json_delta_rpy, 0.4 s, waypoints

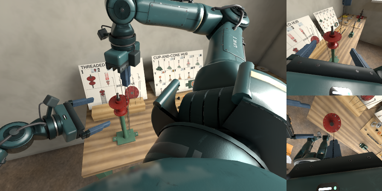R 315 -312 409, 4 0 -100, 15 -99 1, 1. L 373 -209 314, -17 -92 -34, -94 25 -21, 110. Base. Head -55 43. Camera 76 -68 659, 42 -60 -68, -82 -57 0

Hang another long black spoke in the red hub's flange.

{"right": {"position": {"x": 2.2, "y": 0.6, "z": -83.6}, "rotation": {"roll": 0.0, "pitch": -0.1, "yaw": 0.0}, "grip": 0.00}, "base": {"forward": -0.1, "left": -0.1, "turn_left": 0.0}, "head": {"pan": 0.1, "tilt": 0.0}}
